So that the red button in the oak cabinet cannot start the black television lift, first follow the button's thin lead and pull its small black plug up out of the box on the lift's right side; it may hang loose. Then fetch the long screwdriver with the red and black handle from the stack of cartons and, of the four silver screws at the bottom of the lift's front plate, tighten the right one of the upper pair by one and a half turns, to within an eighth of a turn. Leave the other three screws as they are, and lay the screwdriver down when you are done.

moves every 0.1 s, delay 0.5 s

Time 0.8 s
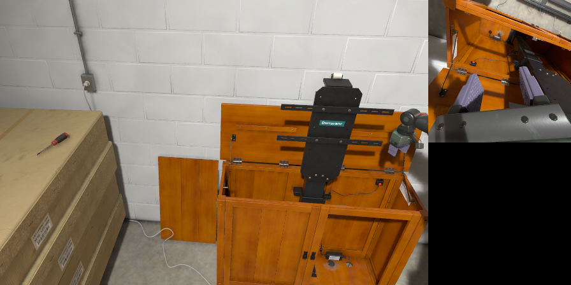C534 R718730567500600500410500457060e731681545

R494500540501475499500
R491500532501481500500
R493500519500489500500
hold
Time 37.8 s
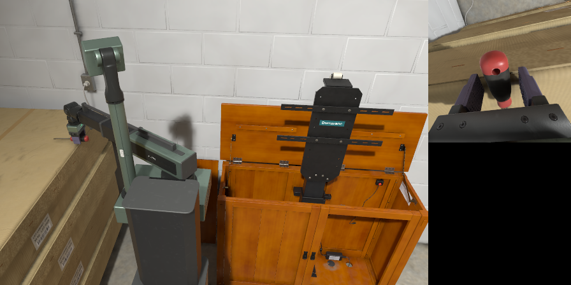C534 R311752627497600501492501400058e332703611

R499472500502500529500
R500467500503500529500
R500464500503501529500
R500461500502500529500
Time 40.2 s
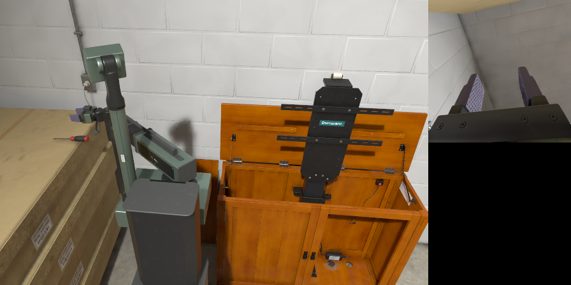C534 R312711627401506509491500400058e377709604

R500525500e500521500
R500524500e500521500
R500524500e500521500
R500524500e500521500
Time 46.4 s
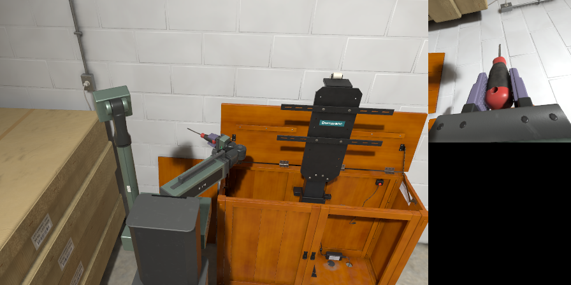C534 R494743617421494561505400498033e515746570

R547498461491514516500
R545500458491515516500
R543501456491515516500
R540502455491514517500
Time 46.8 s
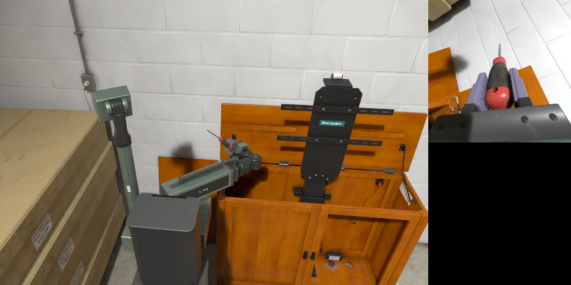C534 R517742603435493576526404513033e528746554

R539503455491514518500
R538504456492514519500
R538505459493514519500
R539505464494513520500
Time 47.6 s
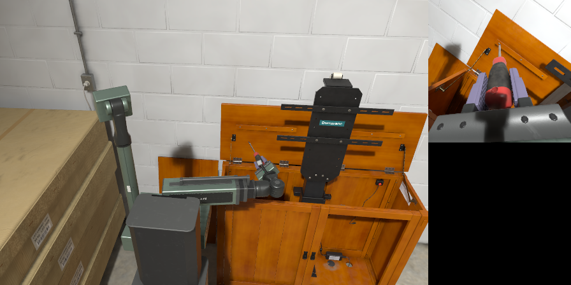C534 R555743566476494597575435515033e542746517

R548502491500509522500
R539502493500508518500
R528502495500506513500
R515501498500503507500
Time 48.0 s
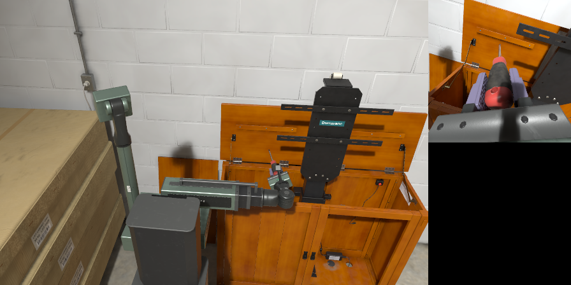C534 R573745552495498600593462503033e550746506

hold
hold
R500500500
hold
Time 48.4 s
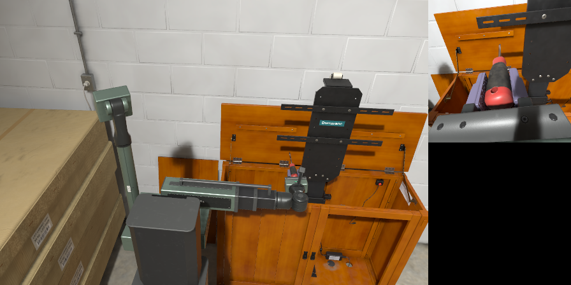C534 R592746548508499600599493492033e563746502

hold
R500501500
R500505500e499505500
R500511500e500511500
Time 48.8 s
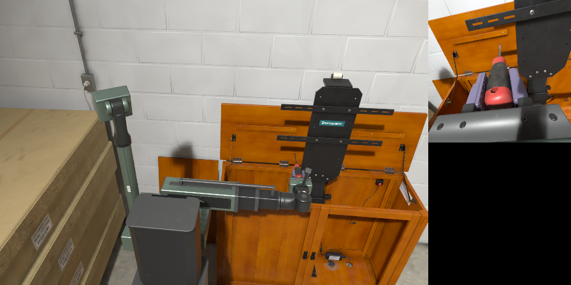C534 R596746547511500599599499489033e566746502

R500517500e499517500
R500522500e499520500
R500526500e499522500
R500528500e499522500
R500527500e499521500
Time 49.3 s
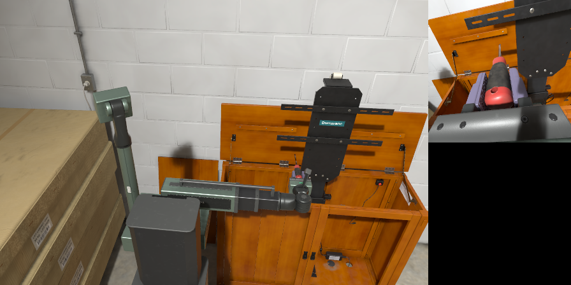C534 R596747547511500599599499489033e566747502

R500525500e499521500
R500525500e499521500
R500524500e499521500
R500523500e499521500
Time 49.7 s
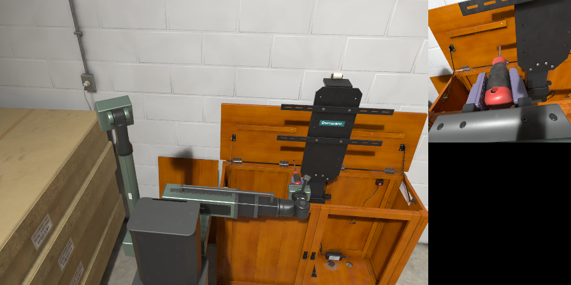C534 R596758547511501599599499489033e566756502

R500524500e499521500
R500525500e499521500
R500525500e499521500
R500524500e499521500
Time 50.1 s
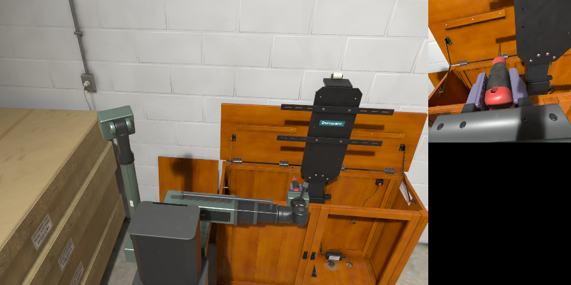C534 R596768547511502599599499489033e566766502

R500524500e499521500
R500525500e499521500
R500522500e499521500
R500517500e499521500
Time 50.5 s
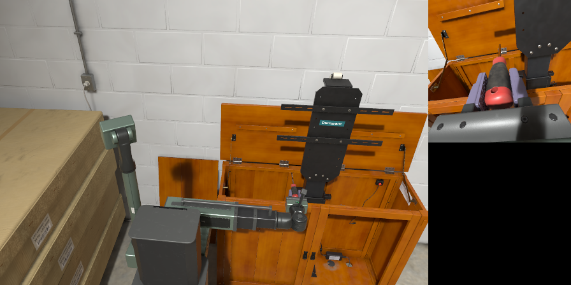C534 R596778547511502599599499489033e566776502

R500511500e499514500
R500504500
hold
hold
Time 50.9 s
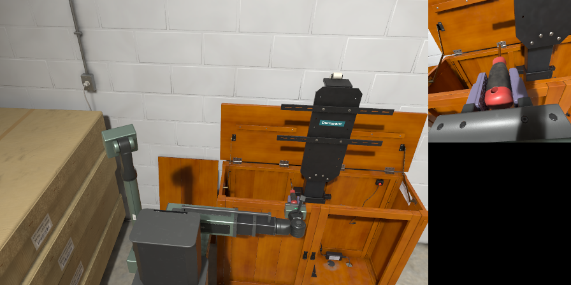C534 R596788547511502599599499489033e566786502

hold
R513500500
R528500499
R541500498
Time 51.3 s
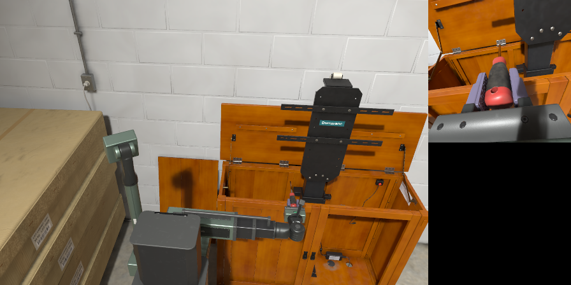C534 R596792547511500599599499489033e566792502

R548500498500501501500
R552500499
R552499499
R551500502
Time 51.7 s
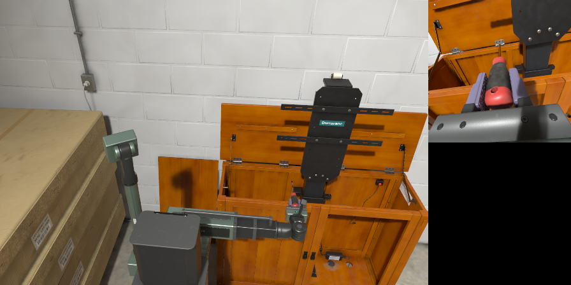C534 R600792547511500599599499489033e568792502

R549500505
R539500509
R526500511
R512500508
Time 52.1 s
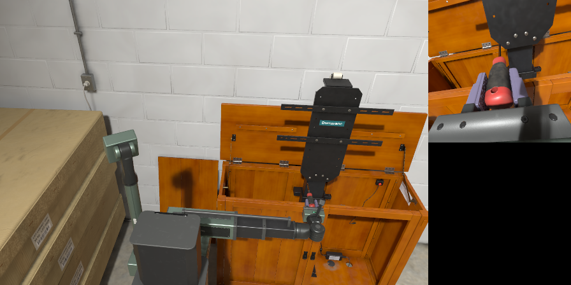C534 R618792547511500599599500489033e588792501

hold
hold
R500500504499500493500
R500500508499500486500
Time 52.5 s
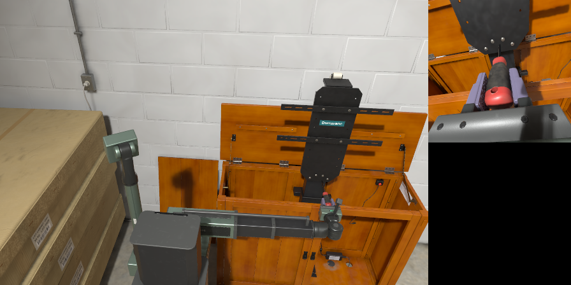C534 R640792550511501599599500489033e609792502

R501499511499500484500
R501499510498500482500
R501500506497500476500
R501500502497500470500
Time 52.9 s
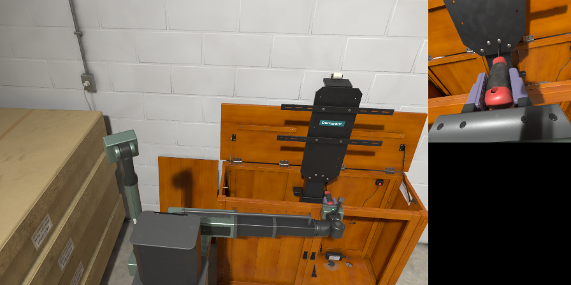C534 R642792551512501599599499488033e612792504

R501499500496500461500
R501499499495500454500
R501499499495500452500
R501499500495500452500
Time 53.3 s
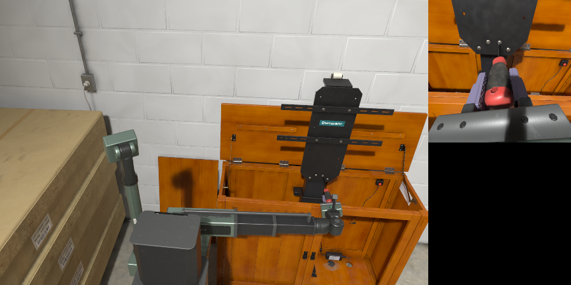C534 R643792555512501599596476489033e612792508

R500499500495500451500
R500499500495500451500
R500499500495500451500
R500499500495500451500
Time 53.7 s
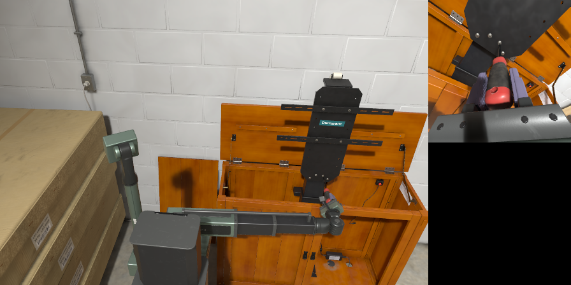C534 R643792555512500599560420493033e612792508

R499500500495500450500
R499500500494500450500
R499499500494501451500
R499499500495501451500
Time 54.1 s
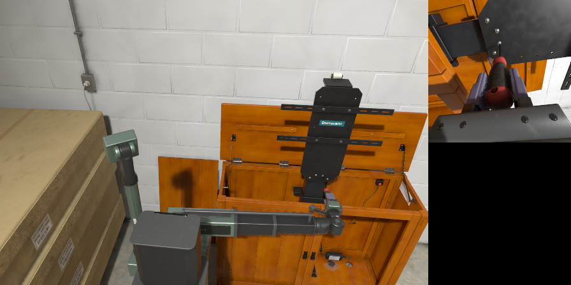C534 R643791555512499599489401500033e613792508

R499500500495500451500
R499500500495500451500
R499500500495501451500
R499500500495501451500
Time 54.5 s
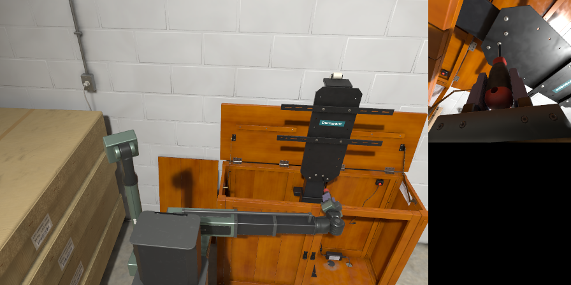C534 R643791555511499599424436508033e613792508

R499501500495501451500
R499501500495501452500
R499500500495500458500
R499500501496500467500
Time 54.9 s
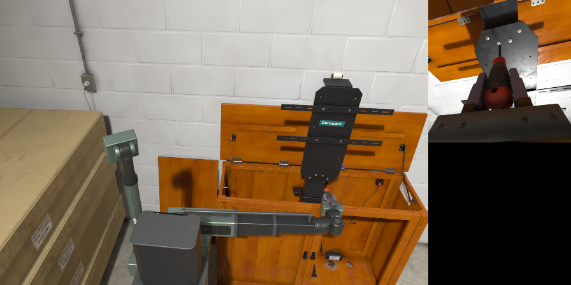C534 R643791555511499599401506511033e613792508

R500500504498500481500
R501500508
R502500510
R501500511501500502500
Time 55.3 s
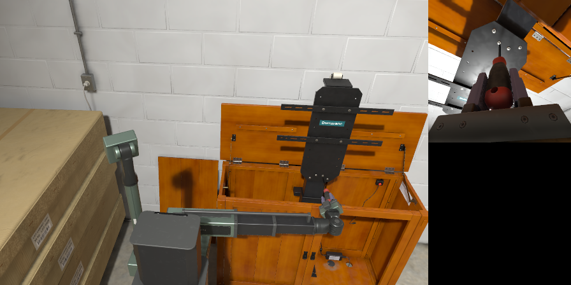C534 R642791555511499599431572508033e612792508

R501499509502500513500
R501499508503500527500
R501499507505500539500
R502499506506500547500
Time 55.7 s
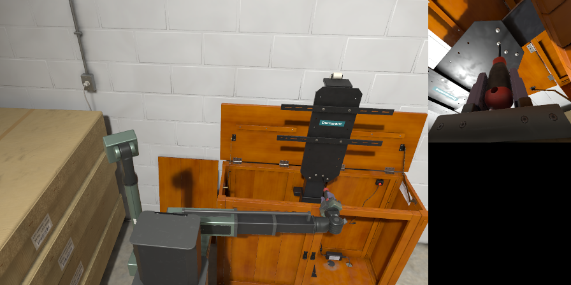C534 R642791558510499599450586506033e612792510

R502500506506500549500
R502500506506500550500
R502500507506500550500
R502500507506500550500
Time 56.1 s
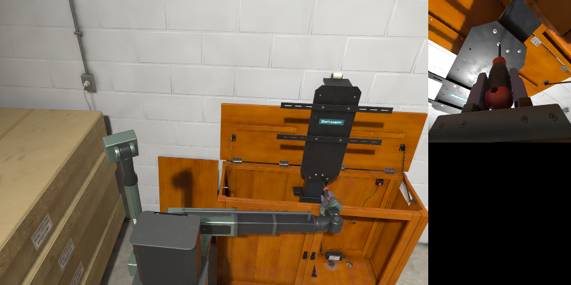C534 R643791559510499599428569508033e613792511

R502501506505500550500
R502501506505500550500
R501501507505500551500
R501501507505500551500
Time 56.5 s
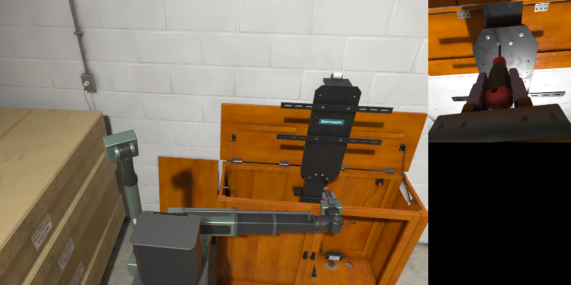C534 R643791558511498599401501511033e613792511

R501501507505499550500
R501502507505499550500
R500502507505500550500
R500502507505500550500
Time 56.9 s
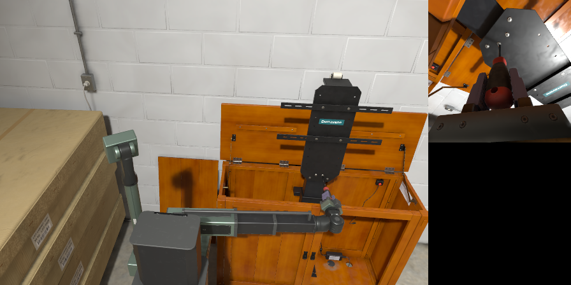C534 R644791558511498599427432507033e613792511

R500502507506499550500
R499502507506499550500
R499501507505499551500
R499500507505499551500
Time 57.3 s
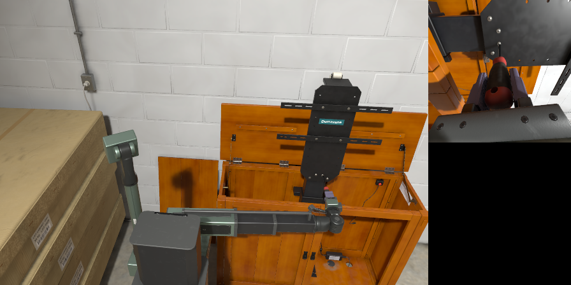C534 R644791558512499599494400500033e613792511

R499501507506499550500
R498501507506499550500
R498501507506499550500
R498500507506499550500
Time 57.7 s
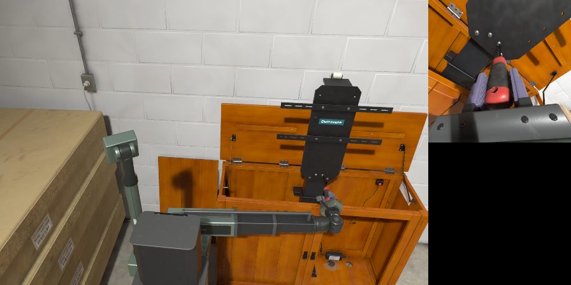C534 R644792558513499599564423491033e613792511

R499500507506499550500
R499500507506499549500
R499500507506499543500
R499500507505499534500
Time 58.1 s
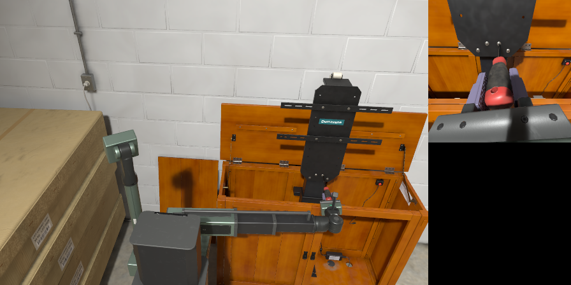C534 R643792558512500599599489488033e612792511

R500499507503499519500
R500499507501499507500
hold
hold
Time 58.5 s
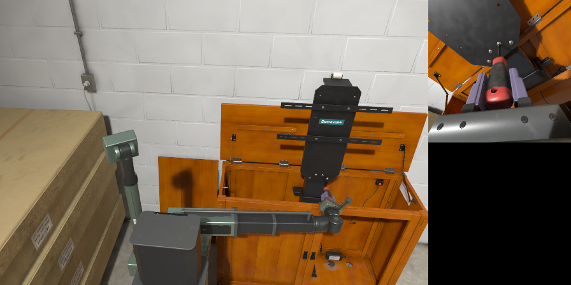C534 R643792559512501599585552490033e612792511

R499499501
R499499496
R498499495
R499499493500500498500
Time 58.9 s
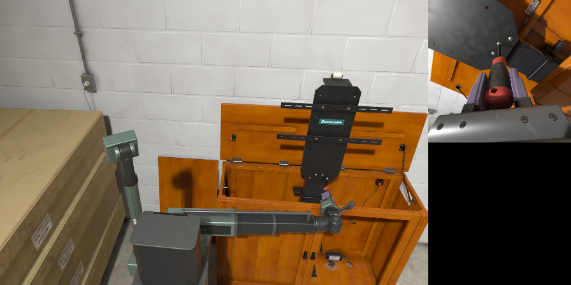C534 R643792559511500599564576493033e612792511

R500500495498500485500
R501500498496500470500
R501500500495500458500
R500499500494500451500
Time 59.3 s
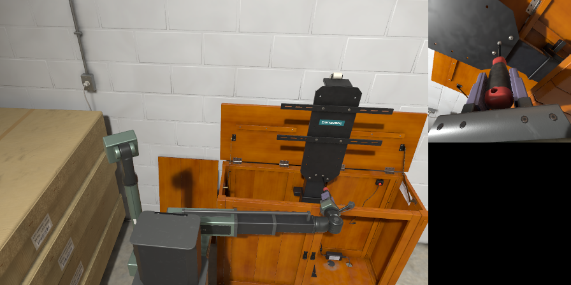C534 R642792558511500599564576493033e612792510

R501499500494500447500
R501499500494500446500
R501500500494500447500
R501500500494500447500
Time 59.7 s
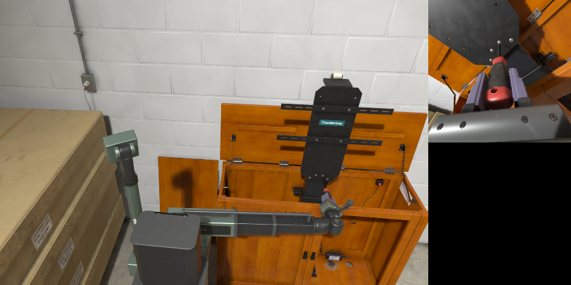C534 R642792556511500599585552491033e612792508

R501499500494500446500
R501499500495500446500
R501499499495500447500
R501499499494500446500
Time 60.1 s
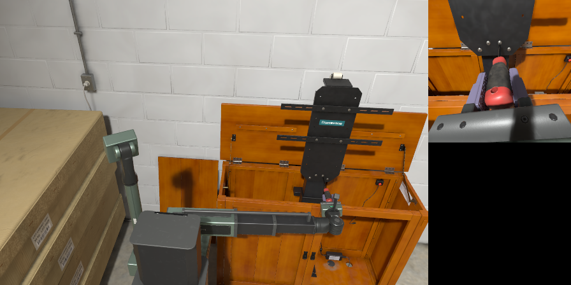C534 R643792556511501599596474489033e612792508

R500498500494500446500
R500499500494500447500
R500499500494500446500
R500499500494500446500
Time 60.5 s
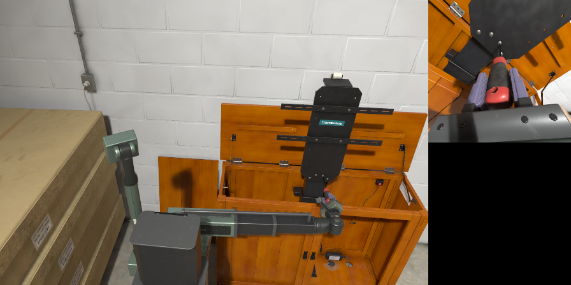C534 R643792556512500599545411494033e612792508

R499499500494501446500
R499499500494501446500
R499499500494501446500
R499499500494501447500
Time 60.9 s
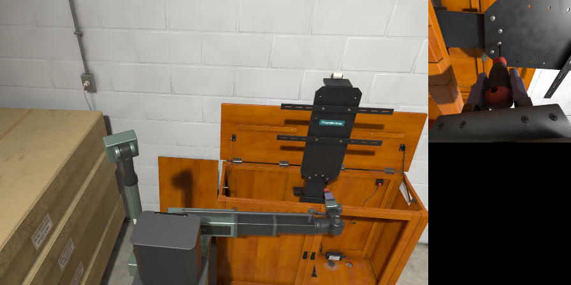C534 R643791556511499599465406503033e613792508

R498500500494501446500
R498500501493501447500
R499500501494501455500
R500500501496500464500
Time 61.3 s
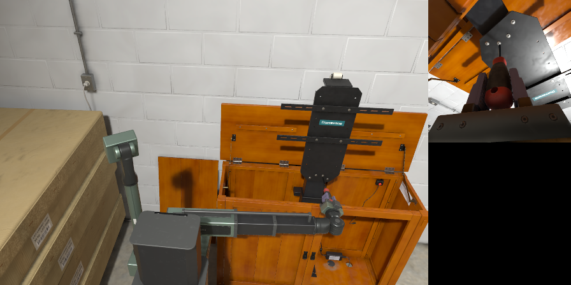C534 R643791556511498599407463510033e613792508

R500500505498500479500
R501500510
R501500514
R502500515501500502500
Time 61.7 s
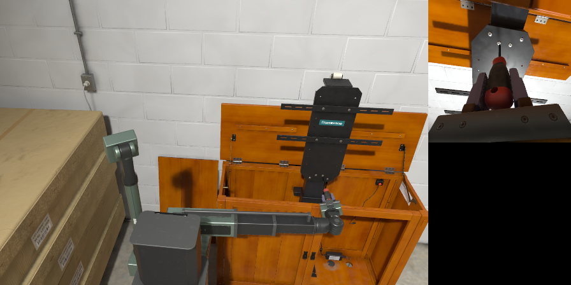C534 R642791556511499599410542511033e612792508

R502500515502500515500
R502500513504500529500
R503500513505500542500
R503500513506500550500
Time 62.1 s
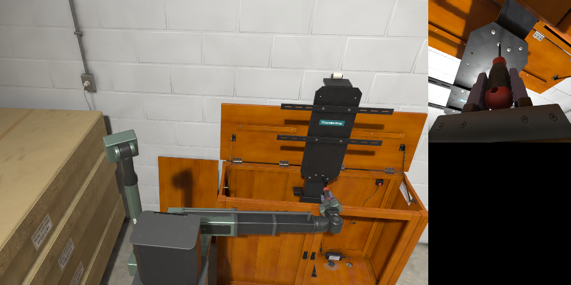C534 R643791558511499599424564509033e612792510

R503500513506500553500
R502500514506500554500
R502501514506500554500
R502501514506500554500
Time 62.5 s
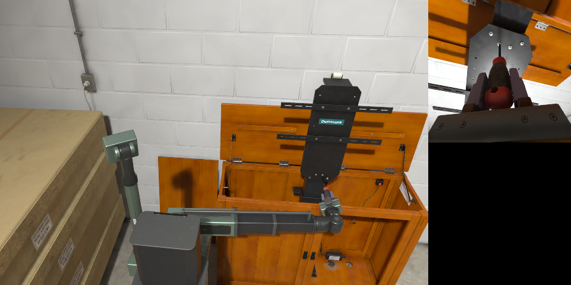C534 R643791559511499599412546510033e613792511

R502501514506500554500
R502501514506500554500
R502502514506500554500
R502502514506500554500
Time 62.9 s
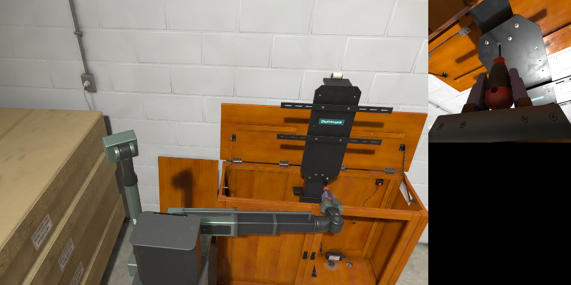C534 R643791559511499599409460509033e613792511

R501502514506500554500
R501502514506500554500
R500502514506500554500
R500502515506500554500
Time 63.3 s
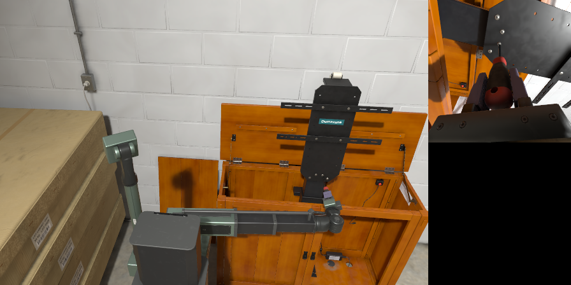C534 R644791559512499599467406503033e613792511

R500502515506500554500
R500502514506499554500
R500502514506499555500
R499501514506500555500
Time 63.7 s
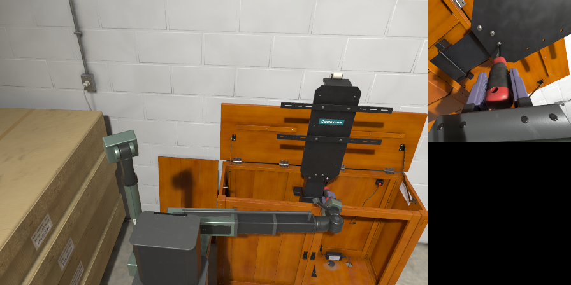C534 R644791559512500599536407495033e613792511

R499501515506500555500
R500501515507499555500
R500501514507499555500
R500500514507499554500
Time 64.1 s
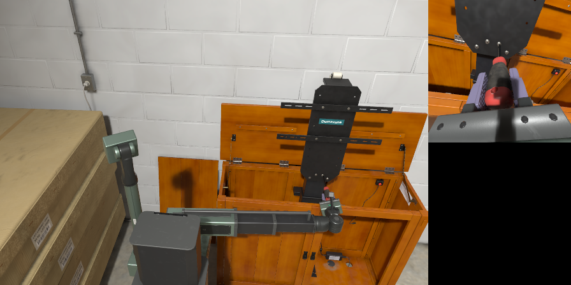C534 R643792559512500599595471489033e613792511

R500500514506499548500
R500500514505499538500
R500500514503499523500
hold
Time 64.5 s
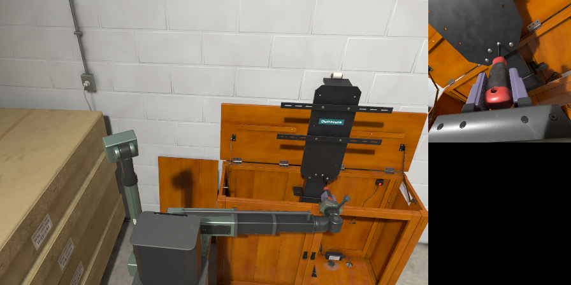C534 R643792559512500599586550490033e612792511

hold
hold
R500500506
R499500498
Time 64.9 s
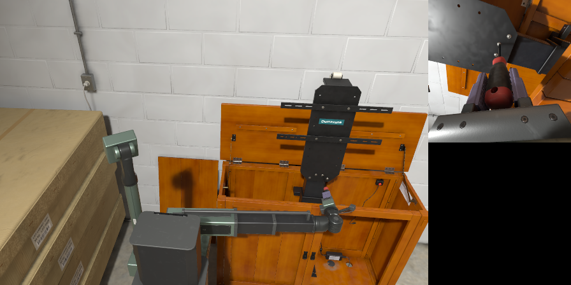C534 R643792559512500599542591495033e612792511

R498500493
R498500491500499500500
R499500492499500487500
R500500496497500472500
R501500499496500460500
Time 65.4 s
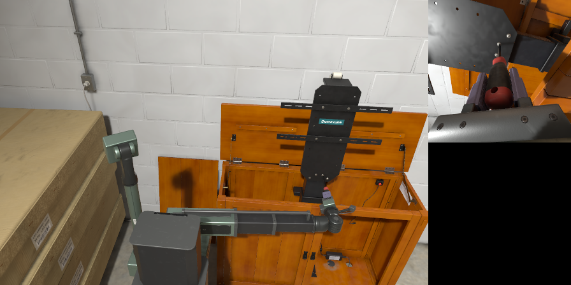C534 R643792559512500599539592495033e612792511

R501500500495500454500
R500500500495500457500
R500500499496500465500
R500500493497500473500
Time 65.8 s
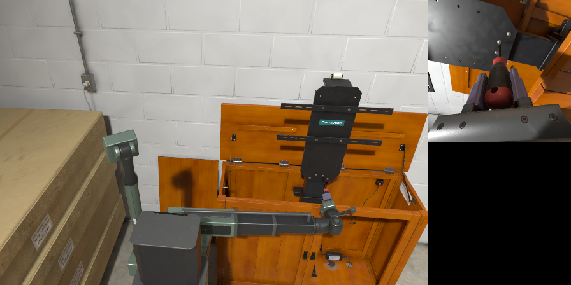C534 R642792555511500599545589495033e612792508

R499500488498500479500
R499500488498500482500
R499500491498500484500
R500500494499500490500
